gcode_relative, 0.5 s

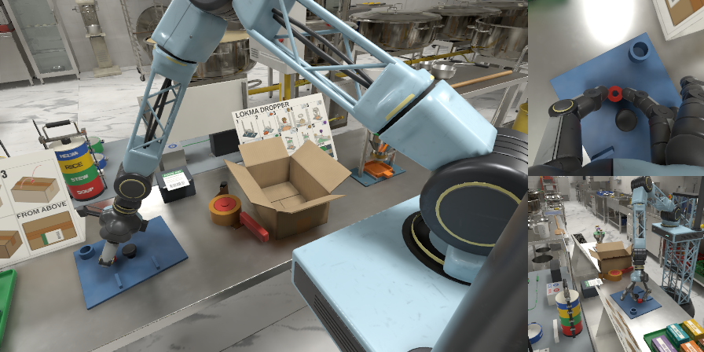R 611 548 846, 17 45 -88, 93 -36 0, 21, tips 0 -25 176, 30 110 168, 0 19 177, -30 110 168. Camera -86 406 1470, 74 -37 -56, -46 -89 -3

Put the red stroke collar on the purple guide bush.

G91 G1 X-1.4 Y0.5 Z7.5 A0.0 B0.0 C0.5 S7.1
M100 (thumb) 0.0 -3.7 1.0
M100 (index) 0.0 -5.3 3.9
M100 (middle) 0.0 5.3 2.3
M100 (ring) 0.0 -5.7 3.0
